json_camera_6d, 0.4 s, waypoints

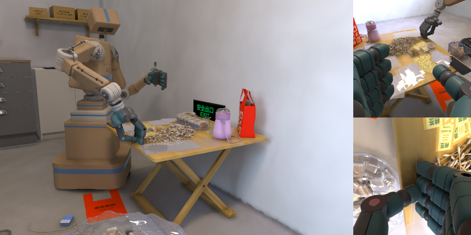R -209 112 1329, 35 86 36, 82 -47 33, 0, tips 0 3 171, 43 18 184, 14 18 184, -14 18 184, -43 18 184. L -152 -258 1972, 10 43 -90, -99 1 -11, 75, tips 0 52 180, 43 -49 184, 14 -49 184, -14 -49 184, -43 -49 184. Camera 883, 1 -98 -20
{"right": {"position": [-0.209, 0.112, 1.329], "rotation": [-0.458, -0.180, 0.870, 0.817, -0.471, 0.333], "gripper": 0.000, "thumb": [0.000, 0.003, 0.171], "index": [0.043, 0.018, 0.184], "middle": [0.014, 0.018, 0.184], "ring": [-0.014, 0.018, 0.184], "little": [-0.043, 0.018, 0.184]}, "left": {"position": [-0.152, -0.258, 1.972], "rotation": [0.040, -0.902, -0.429, -0.994, 0.006, -0.106], "gripper": 0.075, "thumb": [0.000, 0.052, 0.180], "index": [0.043, -0.049, 0.184], "middle": [0.014, -0.049, 0.184], "ring": [-0.014, -0.049, 0.184], "little": [-0.043, -0.049, 0.184]}}

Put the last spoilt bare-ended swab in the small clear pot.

{"right": {"position": [-0.211, 0.106, 1.328], "rotation": [-0.457, -0.184, 0.870, 0.820, -0.465, 0.333], "gripper": 0.000, "thumb": [0.000, 0.006, 0.169], "index": [0.043, 0.017, 0.183], "middle": [0.014, 0.017, 0.183], "ring": [-0.014, 0.017, 0.183], "little": [-0.043, 0.017, 0.183]}, "left": {"position": [-0.152, -0.258, 1.972], "rotation": [0.039, -0.903, -0.428, -0.994, 0.007, -0.106], "gripper": 0.075, "thumb": [0.000, 0.051, 0.180], "index": [0.043, -0.049, 0.183], "middle": [0.014, -0.049, 0.184], "ring": [-0.014, -0.049, 0.183], "little": [-0.043, -0.049, 0.184]}}
